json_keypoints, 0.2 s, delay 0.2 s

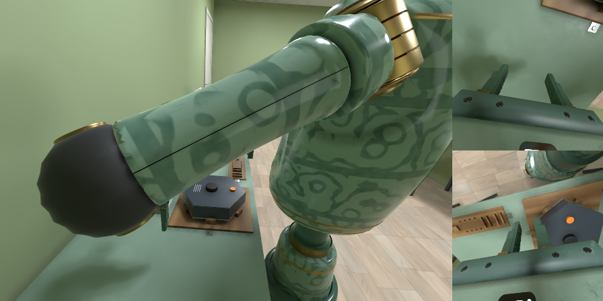R 269 -195 182, 0 0 -100, -34 94 0, 26. L 402 250 123, 0 0 -100, -94 -35 0, 70. Base. Camera 81 569 512, 33 -86 -38, -92 -38 6
{"right": {"points": [269.3, -195.3, 301.9, 276.6, -216.8, 181.9, 260.9, -174.0, 181.9]}, "left": {"points": [402.4, 249.6, 243.1, 359.8, 234.2, 123.2, 444.6, 265.4, 123.1]}, "base": [0.0, 0.0, 0.000]}

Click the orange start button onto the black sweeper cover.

{"done": true}
